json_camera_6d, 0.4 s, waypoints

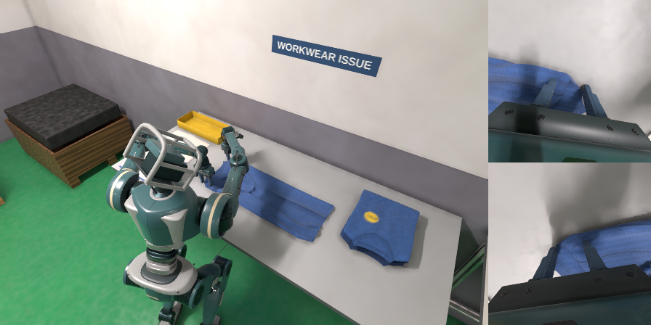R -71 -16 1704, 8 74 67, 81 34 -48, 50. L -208 112 1558, 6 77 63, -82 -33 47, 50. Base. Camera 1923, 0 -75 -66
{"right": {"position": [-0.071, -0.016, 1.704], "rotation": [0.580, -0.585, 0.567, 0.811, 0.342, -0.476], "gripper": 0.050}, "left": {"position": [-0.208, 0.112, 1.558], "rotation": [-0.572, 0.542, -0.615, -0.818, -0.326, 0.474], "gripper": 0.050}, "base": [0.000, 0.000, 0.000]}

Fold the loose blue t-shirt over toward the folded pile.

{"right": {"position": [-0.069, -0.013, 1.705], "rotation": [0.580, -0.579, 0.573, 0.811, 0.341, -0.476], "gripper": 0.038}, "left": {"position": [-0.207, 0.113, 1.559], "rotation": [-0.573, 0.540, -0.617, -0.818, -0.327, 0.473], "gripper": 0.040}, "base": [0.000, 0.000, 0.000]}
